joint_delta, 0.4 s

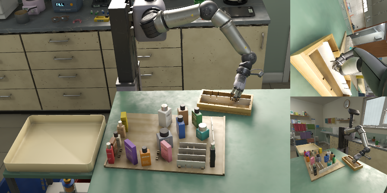R joints 112 5 -16 75 -37 -61 108, 460 -386 42, -35 -7 -94, -18 -97 14, 0, tips 12 35 104, 20 44 105, 5 45 105, -8 36 47. Torso joints 816. Base. Camera 268 -1876 1102, -13 81 -57, 99 10 -8

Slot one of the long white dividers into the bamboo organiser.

R496500500498500502501500t505529483i496484491m499485490r500500500 B500500500
